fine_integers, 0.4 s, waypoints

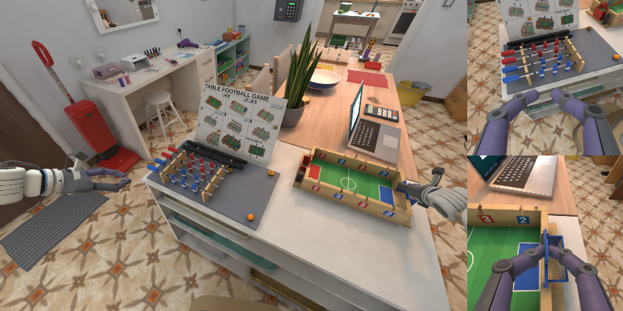R 569 -576 92, 71 -30 -64, -36 -93 4, 0, tips 0 -5 145, 0 8 146. L 402 383 209, 63 -43 -64, -57 -82 0, 15, tips 0 16 146, 0 -16 146. Base. Head 7 45. Camera 99 10 652, 70 9 -71, 12 -99 0
56871,-57639,9224,26448,-4763,12233,0,0,-532,14516,0,839,14599,40217,38308,20869,25223,-7840,11714,1482,0,1580,14631,0,-1562,14638,0,0,0,1224,7824

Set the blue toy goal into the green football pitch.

56921,-57624,8190,26431,-4752,12240,0,0,-284,14366,0,343,14349,40199,38329,20857,25224,-7837,11708,1479,0,1582,14635,0,-1607,14621,-2,18,6,1224,7825
